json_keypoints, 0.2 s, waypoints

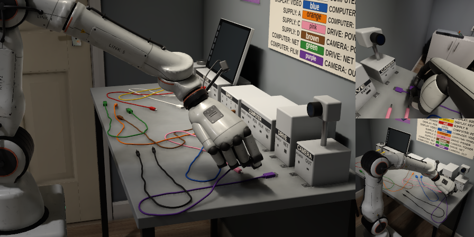R 631 -157 843, 47 6 -88, 13 -99 0, 0, tips 24 51 155, 27 79 158, 9 63 89, -14 60 80, -31 59 73. Base. Camera 200 -1203 1327, 22 92 -31, 97 -24 -1
{"arm": {"points": [575.0, -164.2, 949.2, 629.9, -146.8, 843.4, 632.5, -166.6, 843.5], "thumb": [24.1, 51.4, 155.3], "index": [26.9, 78.9, 157.6], "middle": [9.2, 63.3, 88.8], "ring": [-14.2, 60.2, 80.0], "little": [-30.8, 59.3, 72.7]}, "base": [0.0, 0.0, 0.000]}

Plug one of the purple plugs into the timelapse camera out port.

{"arm": {"points": [576.5, -124.7, 941.9, 635.8, -102.1, 839.6, 639.5, -121.7, 839.4], "thumb": [27.7, 73.9, 143.0], "index": [30.2, 57.8, 144.2], "middle": [9.2, 63.2, 88.7], "ring": [-15.1, 61.7, 79.3], "little": [-30.3, 59.2, 72.7]}, "base": [0.1, -0.1, 0.000]}
